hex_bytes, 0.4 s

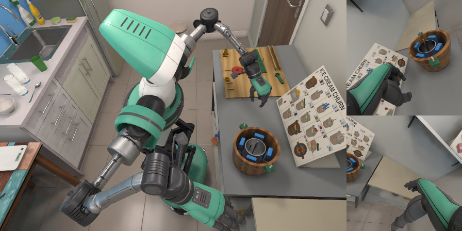R 22 573 126, 0 100 0, 94 0 -33, 96, tips 15 -12 123, 21 106 124, 4 106 125, -13 107 122, -28 104 102. L 314 810 650, 3 100 -4, -54 5 84, 21, tips 15 -22 124, 15 -72 125, 6 -43 74, -10 -40 66, -22 -39 60. Base. Camera 1004, -10 80 60, 99 13 0

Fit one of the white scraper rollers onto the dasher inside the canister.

8008008008008008000008008008008008008008008008008008008008008008004B4B418567F3808659C77800800800800800800800800800800800800800800800800800800
